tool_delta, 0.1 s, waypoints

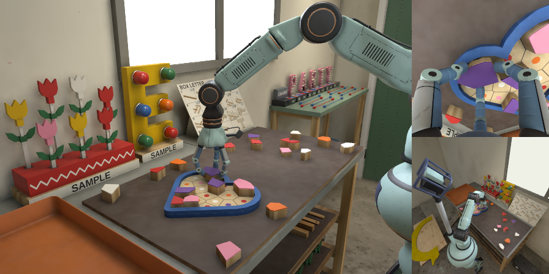R 16 423 956, 0 100 0, -28 0 -96, 51, tips 0 -33 147, 29 17 146, -29 16 146. Base. Camera 481, 0 31 95, 100 2 0

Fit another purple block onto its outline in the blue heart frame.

R501497509500500500485t500506498i494496498m507496498 B500500500
